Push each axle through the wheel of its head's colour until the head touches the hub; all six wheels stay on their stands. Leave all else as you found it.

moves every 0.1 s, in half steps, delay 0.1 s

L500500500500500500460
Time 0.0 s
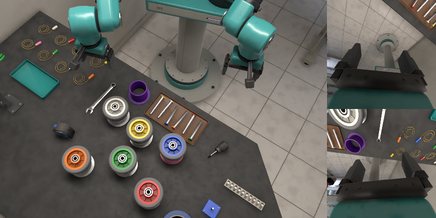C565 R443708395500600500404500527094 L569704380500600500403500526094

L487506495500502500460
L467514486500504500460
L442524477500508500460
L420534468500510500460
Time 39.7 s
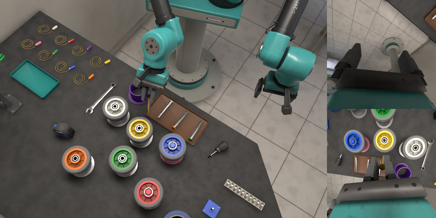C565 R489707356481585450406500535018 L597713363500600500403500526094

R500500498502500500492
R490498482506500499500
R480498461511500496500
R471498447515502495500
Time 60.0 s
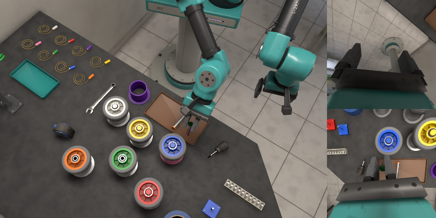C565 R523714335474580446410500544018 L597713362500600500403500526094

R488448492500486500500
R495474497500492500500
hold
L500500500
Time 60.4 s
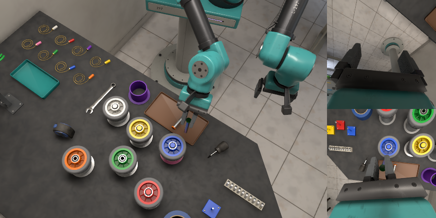C565 R522707334478580445407500537018 L597713362500600500403500526094

hold
R498498498500500500493
R482498491500498500500
R462498485498496500493
R438498476498494500500
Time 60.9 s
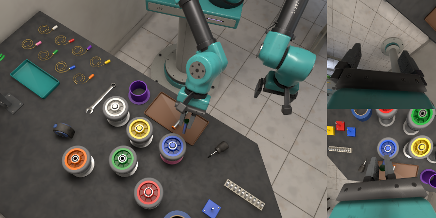C565 R517707332478580444407500536017 L597713363500600500403500526094

R420496470498492500500
R407498464498492500500
R411496463496492501500
R406496462496492501500
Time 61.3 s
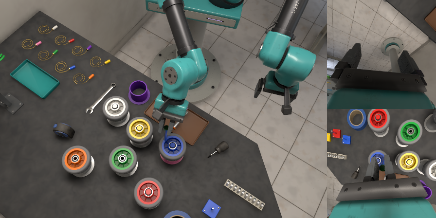C565 R501706326481579442405500531017 L597713363500600500403500526094

R409496464496492501500
R409498464498492500500
R411498465498492500500
R422504469498494500500
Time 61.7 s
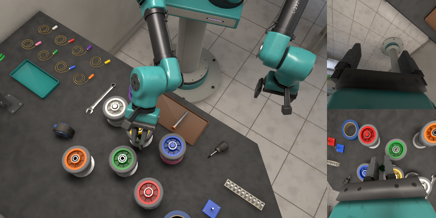C565 R480705319485578439403500524017 L597713363500600500403500526094

R439510474498496502500
R455514479
R468512484
R484508491
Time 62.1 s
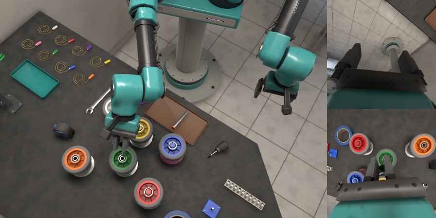C565 R468708314486578438402500522017 L597713363500600500403500526094

hold
hold
R500500500
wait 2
R502502500502500498500
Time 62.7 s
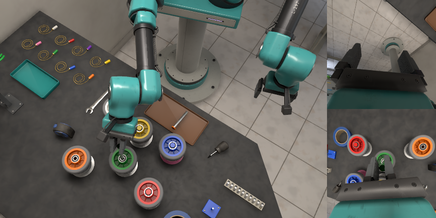C565 R467709313486578438402500522017 L597713363500600500403500526094

R502504500
R500506498
R498504498
R500506498
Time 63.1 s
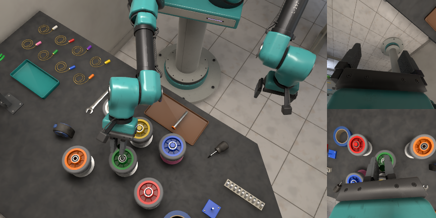C565 R467709313487578439402501522017 L597713363500600500403500526094

hold
R500504498
R500504500
hold
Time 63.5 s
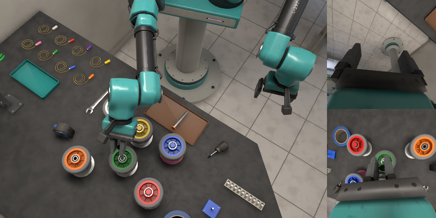C565 R467710313487578439402501522017 L597713363500600500403500526094

hold
hold
R499500496498500500507
R499500494496500501500
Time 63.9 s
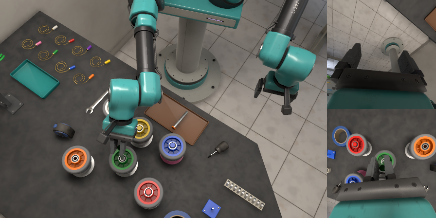C565 R467711312487578438402501522017 L597713363500600500403500526094

R498500492494500501500
R498500492494500501500
R499502494496500501500
R499502494496500501500
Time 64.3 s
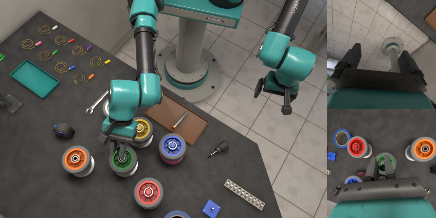C565 R466711311486576436402500522017 L597713363500600500403500526094

R499504494496500501500
R499510496
R500524498498500500500
R500538500
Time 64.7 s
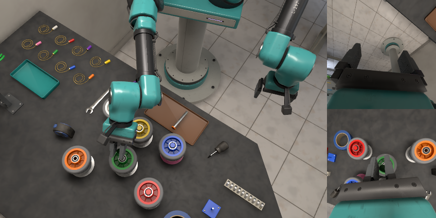C565 R466713310485574434402500522018 L597713363500600500403500526094

R500548500
R500554500
R500556502
R502554502
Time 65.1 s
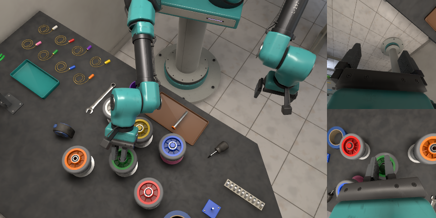C565 R466723310485574434402500522017 L597713363500600500403500526094

R502542500
R500532500502500500510
R500516500500500500508
hold
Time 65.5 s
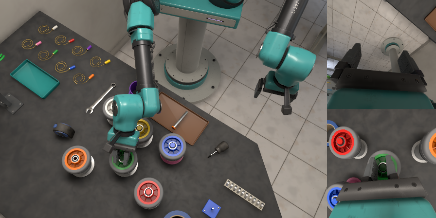C565 R466732310485574434402500522025 L597713363500600500403500526094

hold
hold
hold
R508490509504502499500
R521480520510504498503
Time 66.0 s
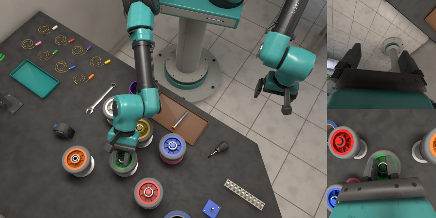C565 R466731310485574435403500522025 L597713363500600500403500526094

R545482540518510496500
R565494558525516493500
R575498566527518492500
R575500568529518492500
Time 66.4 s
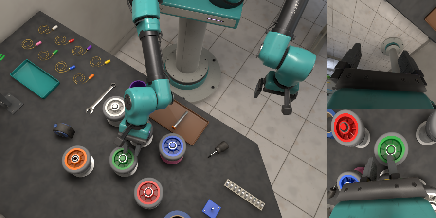C565 R477729320483583447405500531028 L597713363500600500403500526094

R576500570531520490500
R578500572530520488500
R578500570528518488500
R578502570530518486500
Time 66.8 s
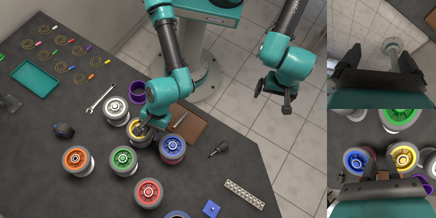C565 R494729334485593468410500544028 L597713363500600500403500526094

R577508568530520486500
R570516563526518487500
R558538551520514488500
R538556535512510491500
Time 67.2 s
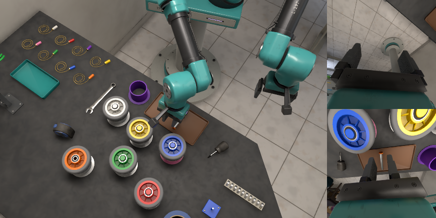C565 R511731348492599488417500555028 L597713363500600500403500526094

R520568518507504494500
R507564507504502497500
R500558500
R500546500
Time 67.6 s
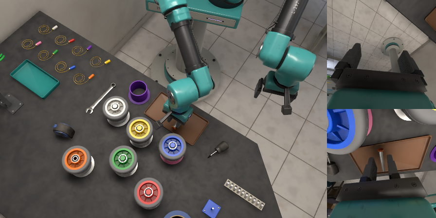C565 R514745352495600493419500558028 L597713363500600500403500526094

R500526500
hold
hold
hold
R500512500
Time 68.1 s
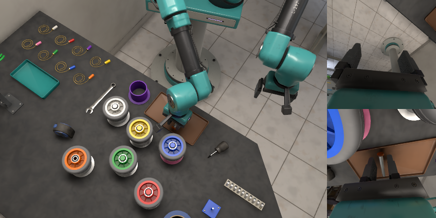C565 R514750352495600493419500558028 L597713363500600500403500526094

R502522500500498500500
R502528502
R502524502
R500522500
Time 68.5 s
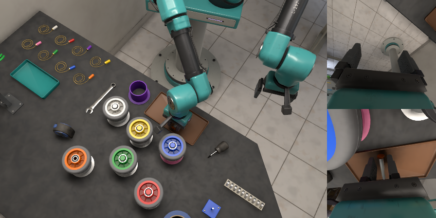C565 R514754352495600493418500558028 L597713363500600500403500526094

R500518500
R500510500
hold
R500502500500500500497
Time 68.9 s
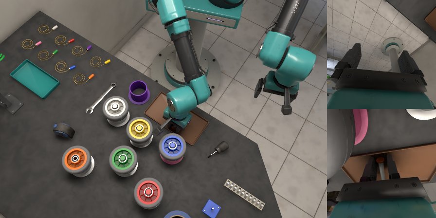C565 R515757352495600493418500558028 L597713363500600500403500526094

hold
hold
R500502500500500500497
hold
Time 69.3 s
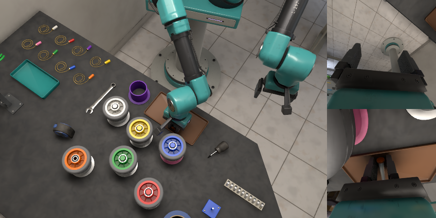C565 R515757352495600493418500558025 L597713363500600500403500526094

R500502500500500500497
hold
R498502500500500500497
hold
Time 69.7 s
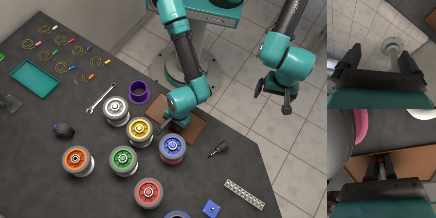C565 R515757352495600493418500558019 L597713363500600500403500526094

hold
R500502500
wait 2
R500486500496500503500
R500472500491500508500
